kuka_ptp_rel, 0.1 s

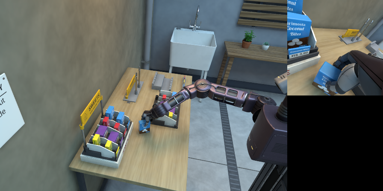R joints 92 21 -115 65 61 -71 122, 667 -166 77, 21 12 -97, 49 -87 0, 25, tips 13 19 104, 20 56 105, 5 56 105, -8 33 50, -18 33 45. Torso joints 675. Base. Camera 497 768 965, 16 -80 -58, -97 -22 4

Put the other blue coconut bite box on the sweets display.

PTP_REL {A1 1.89, A2 0.99, A3 -0.77, A4 2.74, A5 0.57, A6 1.27, A7 -1.79}
GRIP(10.1)
SET_torso({t1 1.3})
